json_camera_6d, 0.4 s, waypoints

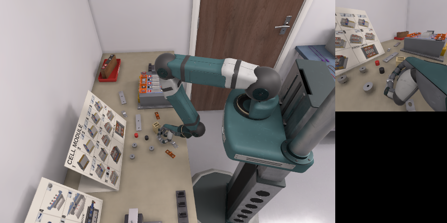R -43 153 1104, -61 71 34, -43 -66 61, 0, tips 17 36 106, 18 57 108, 7 45 63. Base. Camera 936, -1 -67 -74
{"arm": {"position": [-0.043, 0.153, 1.104], "rotation": [-0.661, -0.229, -0.714, -0.430, -0.665, 0.611], "gripper": 0.000, "thumb": [0.017, 0.036, 0.106], "index": [0.018, 0.057, 0.108], "middle": [0.007, 0.045, 0.063]}, "base": [0.000, 0.000, 0.000]}

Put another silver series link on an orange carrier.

{"arm": {"position": [-0.053, 0.093, 1.079], "rotation": [-0.673, -0.271, -0.688, -0.370, -0.682, 0.630], "gripper": 0.000, "thumb": [0.018, 0.041, 0.104], "index": [0.019, 0.052, 0.105], "middle": [0.007, 0.045, 0.063]}, "base": [0.000, 0.000, 0.000]}
